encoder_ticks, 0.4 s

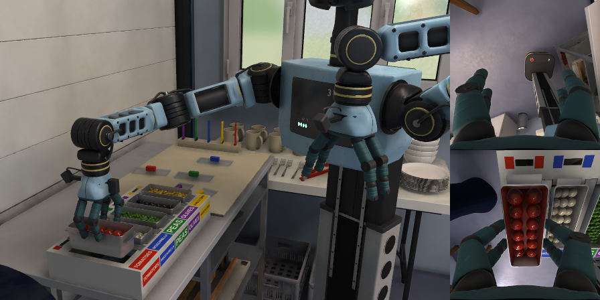R joints 71 32 -66 64 -110 94 -2, 592 -240 137, 0 0 -100, -87 -49 0, 54, tips 18 -35 131, 19 35 131, -19 35 131, -19 -35 131. L joints -10 131 33 127 -48 80 -41, 347 221 338, 0 0 -100, 0 -100 0, 112, tips 19 66 131, 19 -66 131, -19 -66 131, -19 66 131. Torso joints 785. Base. Camera 965 608 619, -63 -71 -32, -75 66 1
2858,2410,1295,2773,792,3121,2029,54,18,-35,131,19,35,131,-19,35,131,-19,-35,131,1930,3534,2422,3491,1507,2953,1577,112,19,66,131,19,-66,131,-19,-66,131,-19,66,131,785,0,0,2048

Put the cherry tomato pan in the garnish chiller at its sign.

2852,2412,1292,2775,791,3115,2023,39,18,-26,129,19,18,128,-19,20,128,-19,-20,128,1930,3533,2421,3492,1507,2953,1577,112,19,66,131,19,-66,131,-19,-66,131,-19,66,131,785,0,0,2048
